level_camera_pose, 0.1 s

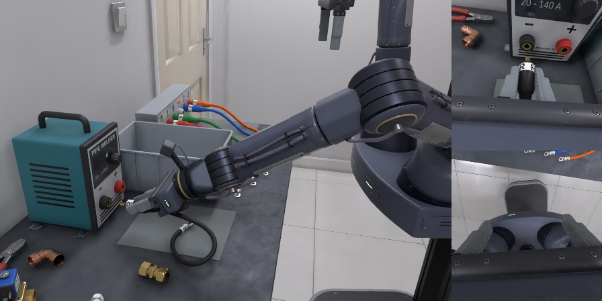R 251 152 979, 0 100 0, 0 0 100, 110. L -181 460 718, -84 51 20, 22 -2 98, 24. Base. Camera 527, 1 42 91, 100 -2 0
R563538495500600500500500600110 L455615429416551520522498598024 B500500500

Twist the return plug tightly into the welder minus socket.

R563538495500600500499500600110 L453615429416551519521498598000
